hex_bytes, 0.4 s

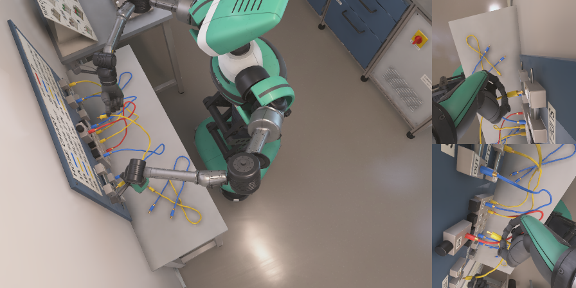R -431 1144 559, 7 40 -91, -18 91 39, 0, tips 19 38 107, 20 54 109, 7 45 62, -10 44 56, -22 42 51. L -355 1173 325, -68 61 41, -49 -80 35, 0, tips 19 -37 107, 20 -53 108, 6 -46 62, -10 -43 56, -22 -42 51. Base. Camera 2209, -2 93 36, 100 2 0

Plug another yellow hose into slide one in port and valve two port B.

800800800800800800FFF80080080080080080080080080080080080080080080085A81A81B81D7FD7FBFFF800800800800800800800800800800800800800800800800800800
